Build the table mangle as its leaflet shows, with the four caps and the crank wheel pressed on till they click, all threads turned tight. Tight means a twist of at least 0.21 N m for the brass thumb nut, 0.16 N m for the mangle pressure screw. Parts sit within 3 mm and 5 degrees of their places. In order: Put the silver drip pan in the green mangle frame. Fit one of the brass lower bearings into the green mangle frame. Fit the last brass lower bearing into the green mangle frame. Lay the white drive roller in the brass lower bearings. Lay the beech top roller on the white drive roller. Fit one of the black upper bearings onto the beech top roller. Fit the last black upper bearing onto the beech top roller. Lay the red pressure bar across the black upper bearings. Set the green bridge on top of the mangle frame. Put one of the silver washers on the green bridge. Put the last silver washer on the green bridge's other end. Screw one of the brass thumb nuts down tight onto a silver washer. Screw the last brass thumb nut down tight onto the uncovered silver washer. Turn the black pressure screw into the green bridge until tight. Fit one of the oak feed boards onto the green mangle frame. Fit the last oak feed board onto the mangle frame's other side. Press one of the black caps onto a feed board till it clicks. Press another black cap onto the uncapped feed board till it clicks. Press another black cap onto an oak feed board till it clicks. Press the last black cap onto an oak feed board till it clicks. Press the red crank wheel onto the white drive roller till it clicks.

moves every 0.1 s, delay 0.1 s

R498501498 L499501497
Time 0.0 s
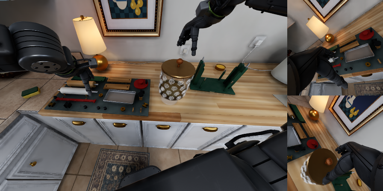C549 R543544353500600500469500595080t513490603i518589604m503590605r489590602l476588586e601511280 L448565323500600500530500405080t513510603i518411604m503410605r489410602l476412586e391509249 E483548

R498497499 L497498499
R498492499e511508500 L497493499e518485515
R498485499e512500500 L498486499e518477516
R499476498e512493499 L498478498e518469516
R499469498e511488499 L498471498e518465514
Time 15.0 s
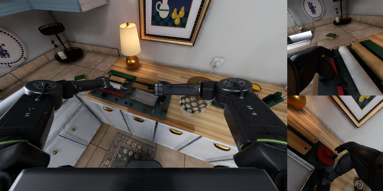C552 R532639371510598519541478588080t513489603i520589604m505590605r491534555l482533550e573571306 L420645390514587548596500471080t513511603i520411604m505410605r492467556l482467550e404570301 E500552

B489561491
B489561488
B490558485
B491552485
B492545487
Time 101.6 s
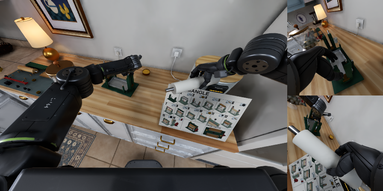C552 R560576329498600499468500595044t512510605i517567605m503567606r489567602l477565592e627540259 L474618394515593535593499463042t513488604i520433606m505433605r491466556l482467549e441563312 E500552

L498479498e500483502
L496472493500504501500e488474500
L492471486499510502500e477468499
Re499499502 L488479478499515504500e467468495
L485488472498519505500e465466492
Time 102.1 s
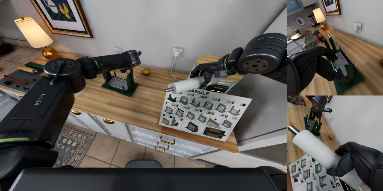C552 R560576329498600499468500595044t512510605i517567605m503567606r489567602l477565592e627540259 L472610392516593534590500457042t513488604i520433606m505433605r491466556l482467549e437556312 E500552

Rt499532492 L483496469498522505500e464467489
R498497499 L483499467497523505500e462474486
R490497504500502500500 L484500467497523505500e463482485
R478498510500504500500 L484499467497523505500
R463498518500506500500 L484499468498524505500
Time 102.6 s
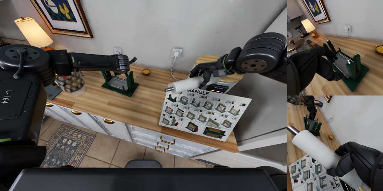C552 R559576330498600499469500595044t512510605i517567605m503567606r489567602l477565592e627539260 L467608380518595526573505432042t513488604i520433606m505433605r491466556l482467549e421543308 E500552

R451498524500508500500 L483500468498524506500
R444497528500510501500 L483499468498524506500
R441497529501510501500e452471556 L484500468498524506500
R441497529501510501500e447474553 L485499468498523505500
R441497528501510501500e443479550 L485499467498523505500
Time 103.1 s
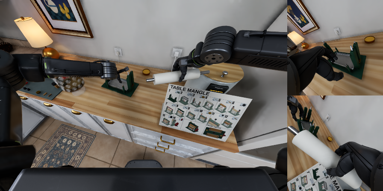C552 R539576341497600499481501598044t512510605i517567605m503567606r489567602l477565592e614528280 L461608366517597518545509411042t513488604i520433606m505433605r491466556l482467549e406540298 E500552

R441497529501511501500e440484546 L485498467498523505500
R441498529501511501500e438489542 L486499468498524505500
R443503529501511501500e437496537 L486499468498524505500e470507472
R444509528501510502500e437502533 L486499468498523506500e471511470
R447518527501510502500e439510530 L486498468498523506500e474509469
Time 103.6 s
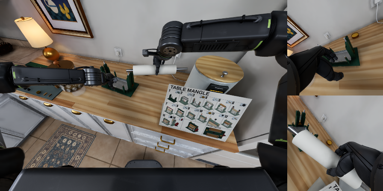C552 R514577354497600499497501600044t512510605i517567605m503567606r489567602l477565592e589522299 L455608353514598510511508401042t513488604i520433606m505433605r491466556l482467549e393539287 E500552

R450526525501509501500e440516526 L487498468498523506500e476507469
R454531523501508501500e443521523 L487498468498523505500e478509468
R458532521502508501500e446524518 L487499468498523505500
R466528518502507501500e454522513 L488499468498524505500
R474521513502505501500 L488499468499524505500e483511467
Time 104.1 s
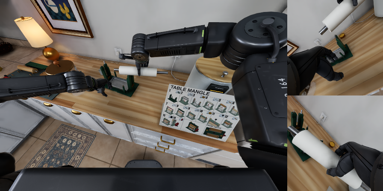C552 R494589364496600499509501600044t512510605i517567605m503567606r489567602l477565592e565528309 L449608340508600504478505403042t513488604i520433606m505433605r491466556l482467549e383543273 E500552

R485512508501503501500 L488499468499523506500
L489499469498522506500
L491498474498518505500
L494498480499515503500
L497499487499509502500
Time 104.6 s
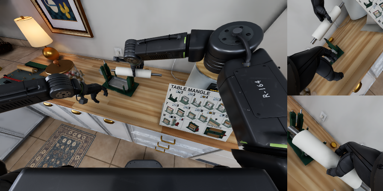C552 R489594368495600500513500599044t512510605i517567605m503567606r489567602l477565592e556532312 L444607328501600501448501414042t513488604i520433606m505433605r491466556l482467549e377547259 E500552

hold
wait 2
R501497498 L501499498
Rt501532491i501484497l499497500
hold
hold
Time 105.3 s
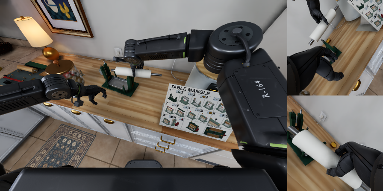C552 R488594368495600500513500599044t512510605i518567605m503567606r489567602l476565592e555532311 L443607326500600500444500417042t513488604i520433606m505433605r491466556l482467549e376548256 E500552

R502497497
R504496497 L502499498
R504495496
hold
R503496497 L502499498
R502497498l501496500
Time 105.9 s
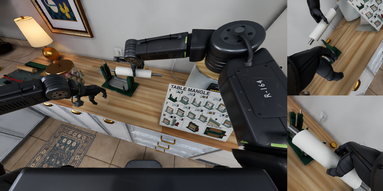C552 R489593367495600501513500599044t512510605i518567605m503567606r489567602l476565592e556532311 L443607326500600500444500417042t513488604i520433606m505433605r491466556l482467549e376548256 E500552

hold
hold
B500501500
B502506497
B506515494
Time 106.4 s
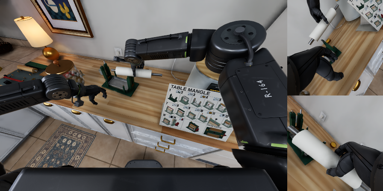C552 R489593367495600500513500599044t512510605i518567605m503567606r489567602l477565592e556532311 L443607326500600500444500417042t513488604i520433606m505433605r491466556l482467549e376548256 E500552

B509523490
B512531487
B515538484
B517544482
B519549479
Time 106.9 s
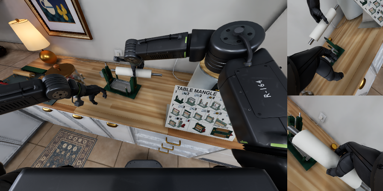C552 R489593367495600500513500599044t512510605i518567605m503567606r489567602l477565592e557532311 L443607326500600500444500417042t513488604i520433606m505433605r491466556l482467549e378548255 E500552

B521553477
B522556476
B523557476
B523557476
B522556477
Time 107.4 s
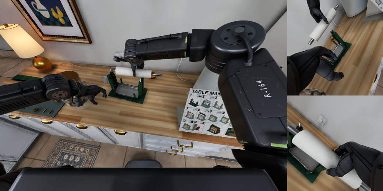C552 R489593367495600501513500599044t512510605i518567605m503567606r489567602l477565592e559532311 L443607326500600500444500417042t513488604i520433606m505433605r491466556l482467549e379548255 E500552

B521554478
B520550479
B518544481
B515538484
B512531487
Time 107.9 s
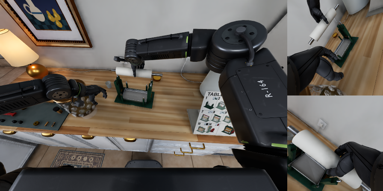C552 R490593367495600500513500599044t512510605i518567605m503567606r489567602l477565592e560532311 L444607326500600500444500417042t513488604i520433606m505433605r491466556l482467549e379548255 E500552

B509524490
B506516493
B503507496
hold
hold
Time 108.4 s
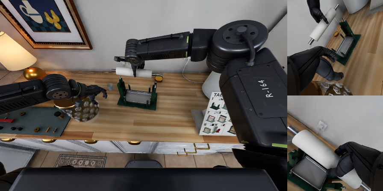C552 R490593367495600500513500599044t512510605i518567605m504567606r489567602l477565592e558532311 L444607325500600500444500417042t513488604i520433606m505433605r491466556l482467549e378547256 E500552

Ri499483496l500497501
hold
hold
R501485501l500499500
R504478503500501500500
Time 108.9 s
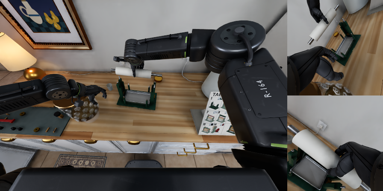C552 R489593367495600500513500599044t512510605i518567605m503567606r489567602l477565592e556532311 L443607326500600500444500417042t513488604i520433606m505433605r491466556l482467549e376548256 E500552

R506496503
R505526501
R503549500e493526507
R502555500e492529507
R501547500e493525505
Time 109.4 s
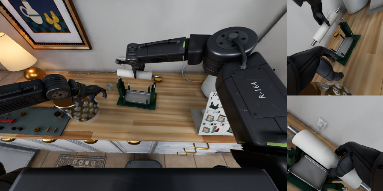C552 R490600369495600500513500599044t512510604i518567605m503567606r489567602l477565592e556535312 L443607326500600500444500417042t513488604i520433606m505433605r491466556l482467549e376548257 E500552

R501535498e494521504
R502520497e497513502
Re498506501
hold
hold
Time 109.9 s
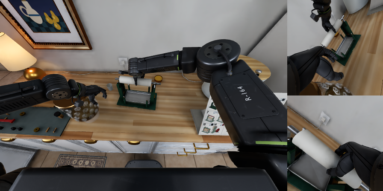C552 R490613369495600500513500599044t512510604i518567605m503567606r489567602l477565592e554542314 L443607326500600500444500417042t513488604i520433606m505433605r491466556l482467549e376548256 E500552

R501497499
hold
hold
R503503499
R505510500501501500500
R505515500
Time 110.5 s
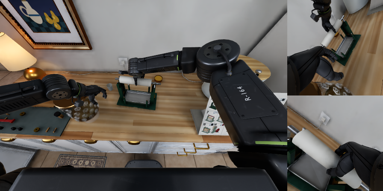C552 R490613369495600500513500599044t512510604i518567605m503567606r489567602l477565592e554543314 L443607326500600500444500417042t513488604i520433606m505433605r491466556l482467549e376548257 E500552

R503517499
R502522499500500500500
R501528499
R501534498e495532501 Le501498502
R501537498e495533500
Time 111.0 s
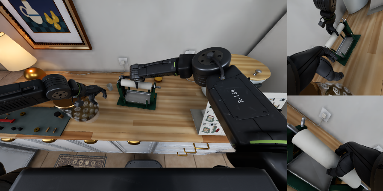C552 R491622370496600501514500599044t512510604i518566605m503567606r489567602l477565592e553549314 L443607326500600500444500417042t513488604i520433606m505433605r491466556l482467549e376548257 E500552

R502538498e494531499
R502537498e492528498
R501533498e492526497
R501528498e493526497
R501521498e495522497
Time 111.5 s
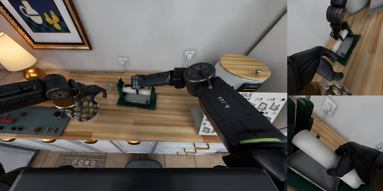C552 R491639369496600500514500599044t512510604i518566605m503567606r489567602l477565592e551561314 L443607326500600500444500417042t513488604i520433606m505433605r491466556l482467549e376547257 E500552

R501514498e498518497
hold
R502501498
hold
hold
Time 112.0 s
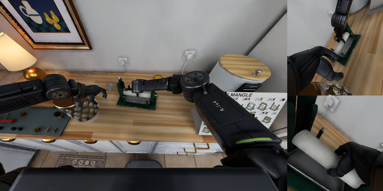C552 R491645369496600501514500599044t512510604i518566605m503567606r489567602l477565592e550568313 L443607326500600500444500417042t513488604i520433606m505433605r491466556l482467549e376547257 E500552

hold
R501499498500500500500t500517498i500492499m500496499r500498500l500499500 L506490497502503501500e499502500
Rt500499500i500499500m500499500r500499500l500500501 L511481495504507502500e500502501
Ri500501500m500501500r500501500l500501500 L517469492506512503500
Rt500499500i500502500m500502500r500502500l500502500 L521462491507515504500
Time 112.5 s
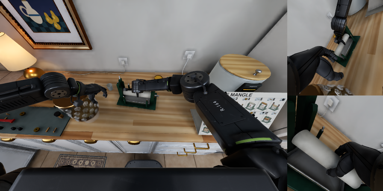C552 R491645370496600501514500599046t512508605i518567605m503567606r489567602l476566593e550568313 L445603325499600502440501420042t513488604i520433606m505433605r491466556l482467549e376547257 E500552

Rt500499500i500502500m500503500r500503500l500503500 L524457490508517504500
Rt500498500i500502500m500503500r500503500l500503500 L525455490509517504500
Rt500493500i500508500m500507500r500508500l500508499 L524457490508516504500
Rt500494500i500508500l500508499 L522460491507515504500
Rt500497500i500505500r500504500 L518468492506513503500
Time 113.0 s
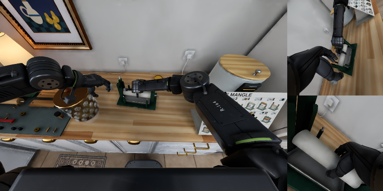C552 R491646370496600501514500599057t512504605i518574605m503573606r489574602l476573592e550568313 L454586322494599515423505437042t513488604i520433606m505433605r491466556l482467549e377543259 E500552

Ri500501500l500502499 L514475494505510502500
Ri500499500 L508485496
Rt501501500
Rl500503499
hold
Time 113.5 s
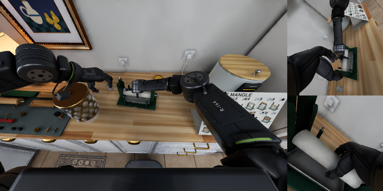C552 R491646370496600501514500599061t512502605i518576605m503576606r489576602l477574592e550568313 L458578321494598521416506446042t513488604i520433606m505433605r491466556l482467549e378540261 E500552

hold
R501498499
R501492499
R501484499
R501474499
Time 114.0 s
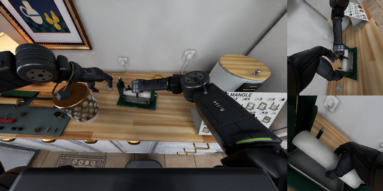C552 R491644369496600501514500599060t513503605i518576605m503576606r489576602l477577591e550568313 L458578321494598521416506446042t513488604i520433606m505433605r491466556l482467549e378540260 E500552

R501466499
R501461499
R501459499e506476503
R501459499e506475502
R501458499e506474501
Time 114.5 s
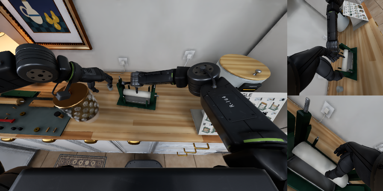C552 R491630370496600501514500599060t513503605i518576605m503576606r489576602l477577591e554560314 L458578321494598521416506446042t513488604i520433606m505433605r491466556l482467549e378540260 E500552

R502458499e506475500
R502458498
R503456496500498500500
R506453493500496499500
R512449486500492499500
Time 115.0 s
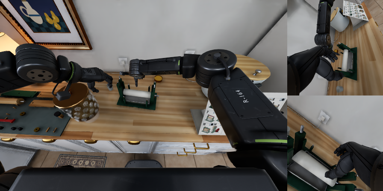C552 R491612369496600501513500599060t513503605i518576605m503576606r489576602l477577591e557549314 L458578321494598521416506446042t513488604i520433606m505433605r491466556l482467549e378540260 E500552

R517446480500489498500e531466492
R521444475500487498500e535464489
R523444474499486498500e534456484
R523446474499485498500e532457481
R521449475499486498500
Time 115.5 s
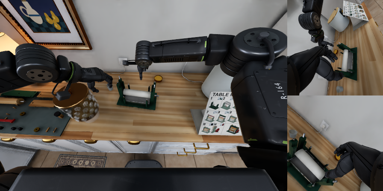C552 R498590361498600501497499600060t513503605i518576605m503576606r489576602l477577591e570535311 L458578321494598521416506446042t513488604i520433606m505433605r491466556l482467549e378540260 E500552

R517458479499488498500
R513468484499491498500
R509480490
hold
hold
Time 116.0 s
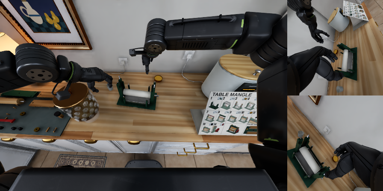C552 R504575355500600501483500598060t513503605i518576605m503576606r489576602l477577591e580524305 L458578321494598521416506446042t513488604i520433606m505433605r491466556l482467549e378540261 E500552

hold
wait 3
R501500499 L502499499
hold
hold
hold
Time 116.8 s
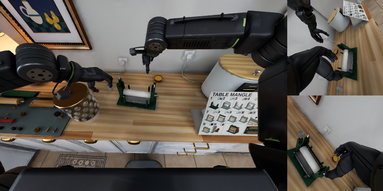C552 R504575354501600500482500598060t513503605i518576605m503576606r489576602l477577591e580524304 L458578321494598521416506446042t513488604i520433606m505433605r491466556l482467549e378540261 E500552

hold
B500501500
B500503500
B500507500
L500500499 B499512500
B499516500
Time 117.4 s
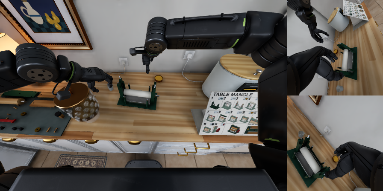C552 R504575354500600500482500598060t513503605i518576605m503576606r489576602l477577591e580524304 L458578321494598521416506446042t513488604i520433606m505433605r491466556l482467549e378540261 E500552

B499519500
B499522500
B499526499
B499530499
B499533500
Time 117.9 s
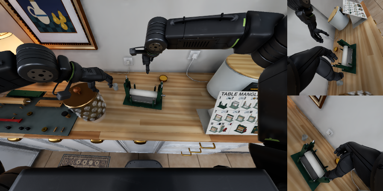C552 R504575354500600500482500598060t513503605i518576605m503576606r489576602l477577591e581524305 L458578321494598521416506446042t513488604i520433606m505433605r491466556l482467549e379540261 E500552

B499537500
B499540500
B498543500
B498546500
B498549499
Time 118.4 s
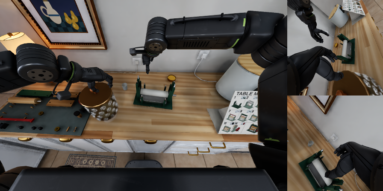C552 R504575354500600500482500598060t513503605i518576605m503576606r489576602l477577591e582524304 L458578321494598521416506446042t513488604i520433606m505433605r491466556l482467549e380540261 E500552

B498551499
B498553499
B498555500
B498558500
B498560500
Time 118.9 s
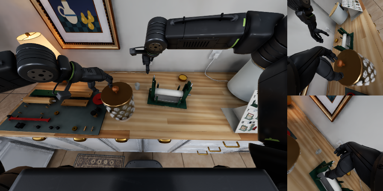C552 R504575354500600500482500598060t513503605i518576605m503576606r489576602l477577591e583524305 L458578321494598521416506446042t513488604i520433606m505433605r491466556l482467549e381540261 E500552

B498561499
B497562499
B497563500
B497566502
B498568498
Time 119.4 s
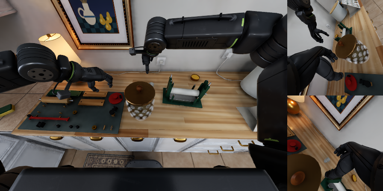C552 R502575355499600500483500598060t513503605i518576605m503576606r489576602l477577591e576525306 L456577322493598521416505446042t513488604i520433606m505433605r491466556l482467549e374541263 E500552

B498567499
B498566500
B498566500
B497565499
B497563498
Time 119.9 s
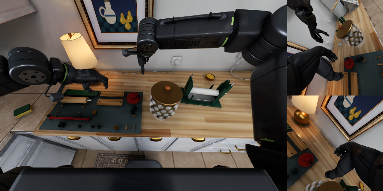C552 R499575354501600500482500598060t513503605i518576605m503576606r489576602l477577591e574524306 L453579321495598521416507446042t513488604i520433606m505433605r491466556l482467549e376544256 E500552

B498562499
B498563500
B497563500
B497563502
B498564499
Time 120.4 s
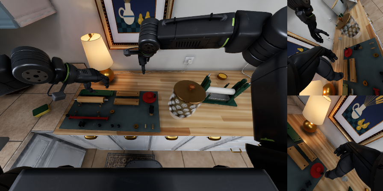C552 R500575355501600500482500598060t513503605i518576605m503576606r489576602l477577591e578525307 L454579322495598521417507445042t513488604i520433606m505433605r491466556l482467549e379544258 E500552

B498559499
B498554499
B498551499
B498549499
B498547500
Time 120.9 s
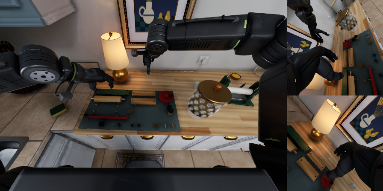C552 R505576354500600500483500598060t513503605i518576605m503576606r489576602l477577591e582525304 L459578321493598521416506446042t513488604i520433606m505433605r491466556l482467549e379541262 E500552

B498546500
B498543500
B499540499
B499536499
B499533499
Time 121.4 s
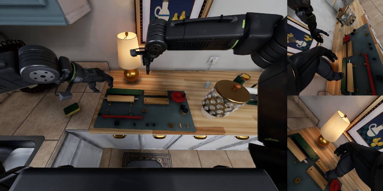C552 R505576354501600500482500598060t513503605i518576605m503576606r489576602l477577591e583525305 L459579321494598521416507446042t513488604i520433606m505433605r491466556l482467549e381541261 E500552

B499529500
B499526500
B499523500
B499520500
R503501499 B499515500
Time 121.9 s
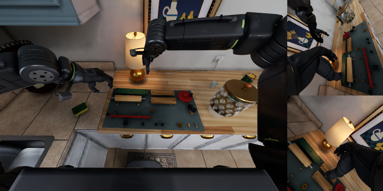C552 R505576354501600500482500598060t513503605i518576605m503576606r489576602l477577591e582525305 L459579321494598521416507446042t513488604i520433606m505433605r491466556l482467549e380541261 E500552

B500511500
B500507500
B500504500
hold
hold
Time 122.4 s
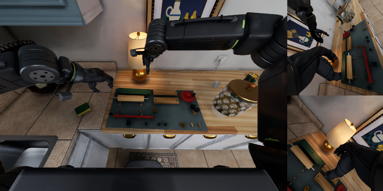C552 R505576354501600500482500598060t513503605i518576605m503576606r489576602l477577591e581525305 L459579321494598521416506446042t513488604i520433606m505433605r491466556l482467549e378541261 E500552

R496512500500501500500t500501500i500499500m500499500 L504512497502503501500t500499500i500501499l501501501
R491525503500502500500 L507525496503506502500t500497500i500502500m500501500
R484541506500503500500 L511541494505510502500t500492499i500504499m500504499r500500498l501500500
R480552508500504500500 L514551493506512503500t500498500i500501500m500501500r500500499
R478557509500505500500e470526516 L515557492507514503500t500493499i500504500m500504500r500500499l500500499
